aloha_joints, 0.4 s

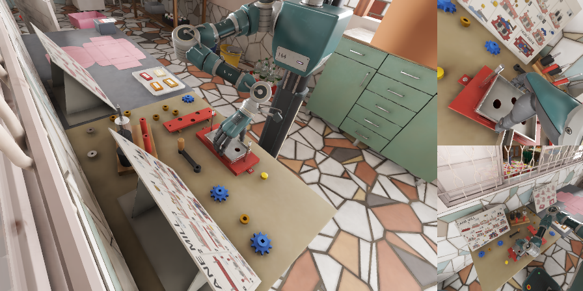R joints 76 21 -106 121 35 -96 113, 420 27 38, -3 -5 -100, 99 -15 -2, 95, tips 15 -11 123, 21 99 125, 4 100 125, -13 100 122, -28 95 107. Torso joints 710. Base. Camera 905 318 592, -58 -41 -71, -67 74 11
[1.326, 0.368, -1.858, 2.104, 0.616, -1.670, 1.969, 0.99, 0.015, -0.011, 0.123, 0.021, 0.099, 0.125, 0.004, 0.100, 0.125, -0.013, 0.100, 0.122, -0.028, 0.095, 0.107, 0.710, 0.000, 0.000, 0.000]

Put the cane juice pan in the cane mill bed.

[1.324, 0.377, -1.860, 2.117, 0.611, -1.671, 1.971, 0.84, 0.016, 0.024, 0.127, 0.020, 0.079, 0.127, 0.004, 0.088, 0.125, -0.013, 0.094, 0.122, -0.028, 0.095, 0.108, 0.710, 0.000, 0.000, 0.001]
